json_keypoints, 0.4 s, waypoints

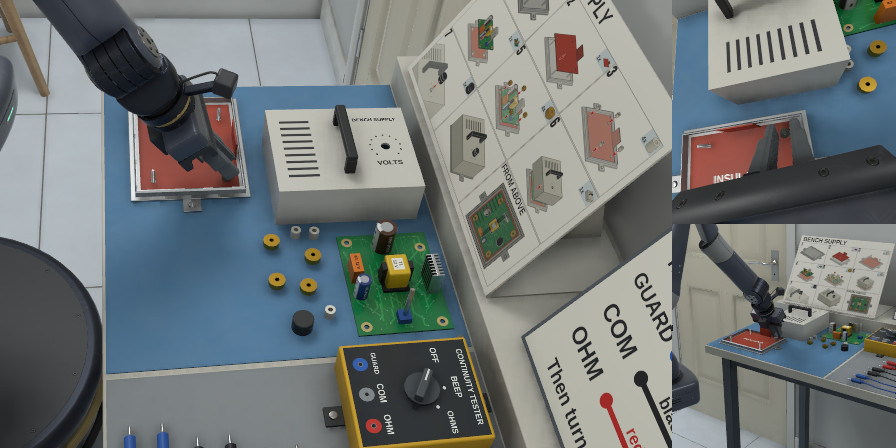R 515 -16 39, 52 22 -82, 39 -92 0, 17. Base. Camera 654 -847 886, 1 67 -74, 98 12 13
{"arm": {"points": [452.5, -43.0, 137.9, 508.0, 0.6, 39.1, 522.3, -33.6, 39.0]}, "base": [0.0, 0.0, 0.000]}

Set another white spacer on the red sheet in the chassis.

{"arm": {"points": [517.3, -115.2, 190.4, 576.5, -74.4, 92.2, 588.8, -112.6, 92.0]}}
